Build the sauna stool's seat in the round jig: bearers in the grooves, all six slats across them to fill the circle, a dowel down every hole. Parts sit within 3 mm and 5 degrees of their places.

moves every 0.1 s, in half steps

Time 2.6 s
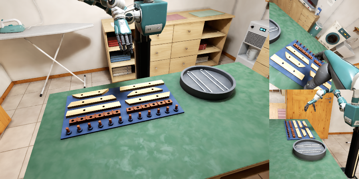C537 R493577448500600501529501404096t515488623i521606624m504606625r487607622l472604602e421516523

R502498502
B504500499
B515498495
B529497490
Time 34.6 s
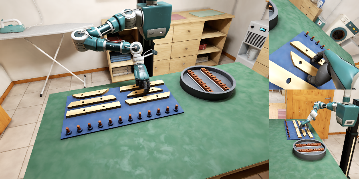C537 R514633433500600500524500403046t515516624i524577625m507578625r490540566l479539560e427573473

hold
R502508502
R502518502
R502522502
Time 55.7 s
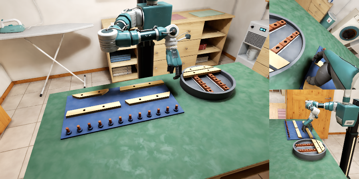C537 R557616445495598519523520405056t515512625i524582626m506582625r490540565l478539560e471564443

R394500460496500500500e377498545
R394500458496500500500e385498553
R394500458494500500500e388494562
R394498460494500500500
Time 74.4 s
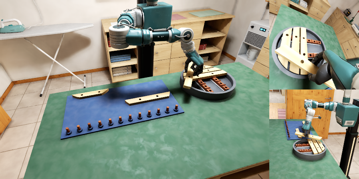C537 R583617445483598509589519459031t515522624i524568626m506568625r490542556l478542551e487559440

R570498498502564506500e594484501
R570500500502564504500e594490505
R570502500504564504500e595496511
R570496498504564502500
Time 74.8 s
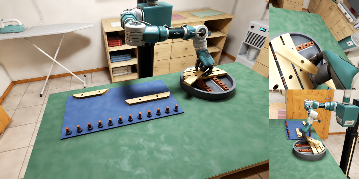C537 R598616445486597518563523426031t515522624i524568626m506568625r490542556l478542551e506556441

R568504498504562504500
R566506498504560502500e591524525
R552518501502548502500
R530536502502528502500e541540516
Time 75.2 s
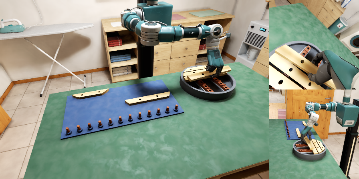C537 R610617444492596525531527409031t515522624i524568626m506568625r490542556l478542551e524560446

R512536501500512500500
hold
R500504502
hold
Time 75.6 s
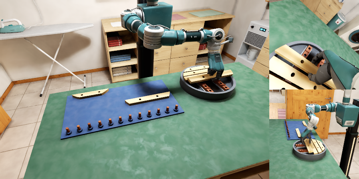C537 R612623444494596526522527406031t515522624i524568626m506568625r490542556l478542551e526564447

hold
R498504502500498502500
R498512502502498504500
R498516502
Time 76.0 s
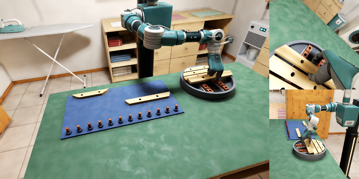C537 R612624444492596527523528407031t515522624i524568626m506568625r490542556l478542551e526564447

R500516502
R498512502
R498508502e502520502
R500504502
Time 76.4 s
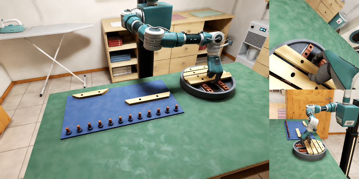C537 R612627444492596527523528407031t515522624i524568626m506568625r490542556l478542551e526567447

R500502502
hold
hold
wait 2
R500500502t502514497i499493498m500494498r500501500
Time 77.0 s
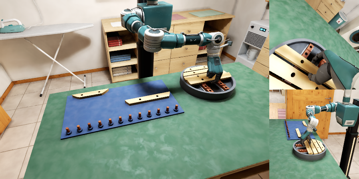C537 R612627444492596527523528407031t515522624i524568626m506568625r490542556l478542551e526568447

Rt501505499i500498499m500498499
Rt500499500i500501500m500501500r500499500
Rt500499500i500501500m500501500r500499500
R500496502t500498500i500502500m500502500
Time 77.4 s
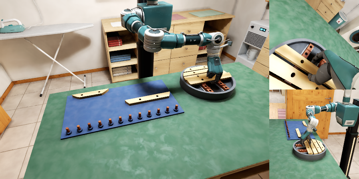C537 R612627444492596527523528407034t515520625i524570626m507570625r490541556l478542551e526568448

R500488502t500498500i500502500m500502500
R500466502t500495500i500507500m500506500r500500501l500499501
R492446500t500490500i500511500m500511500r500499502
R458448492496500500500t500493500i500510500r500499506l501498505
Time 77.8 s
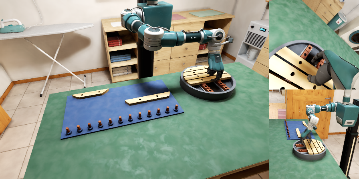C537 R612623444492596527523528407042t515517625i524574626m507574625r490541557l478541552e526565447

R421462479492500498500r500499505l501499503e425478472
R393480472490500497500l501498504e394482468
R386490469492500498500r500500502l501499503e383488473
R384498469492500498500r500500502
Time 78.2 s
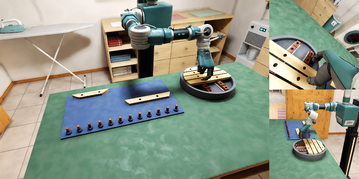C537 R596616440493597522523523405056t515511625i524582626m507582625r490540562l479539556e507561441

R386500469490500497500r500500502l500500502
R386498469490500499500r500500502
R386500469490500499500r500500502l500500501e379494507
R386500469490500497500l500500501
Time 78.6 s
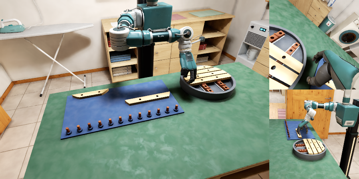C537 R569617432496599514524515404056t515511625i524582626m507582625r490540565l479539559e482561441

R386500469490500497500
R386500469492500500500
R386500469490500499500e383496545
R386500469490500497500e385494557
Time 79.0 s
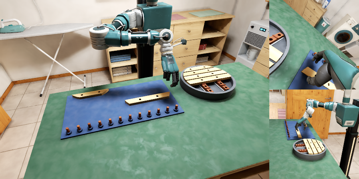C537 R546617425498600508524508403056t515511625i524582626m507582625r490540566l478539559e458561448

R388500470490500497500
R393512472492500498500
R407528477492500498500
R435550482494500500500
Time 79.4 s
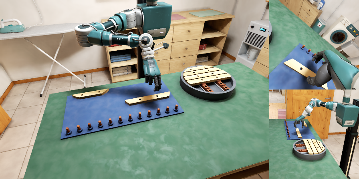C537 R524619419500600502524502403056t515511625i524582626m507582625r490540566l478539559e437562461

R465564490496500500500
R488566497e496520508
R498554502
R502530502
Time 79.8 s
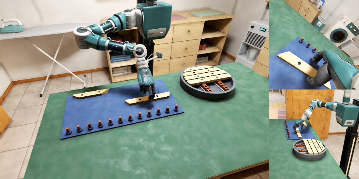C537 R520631417500600500524500403056t515511625i524582626m507582625r490540566l478539559e435566464

hold
hold
hold
R502508504t500505500i500495500m500495500
R502518504500502502500
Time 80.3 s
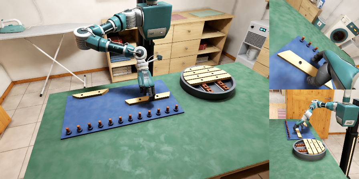C537 R519633417500600500524500403054t515512625i524582626m507581625r490540566l478539559e435567464

R502524504t500505500i500495500m500495500
R502520502t500504500i500494500m500495500
R502514502t500504500i500494500m500495500
Rt500504500i500494500m500495500
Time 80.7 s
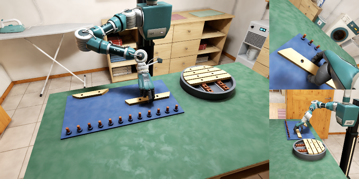C537 R519638417499600500523501403041t515518625i524574626m507574625r490540566l478539559e436569463

Rt500505500i500494500m500495500
Rt500505500i499494500m500495500
Rt500505500i499494500m500494500
Rt500503499i499497499m500498499
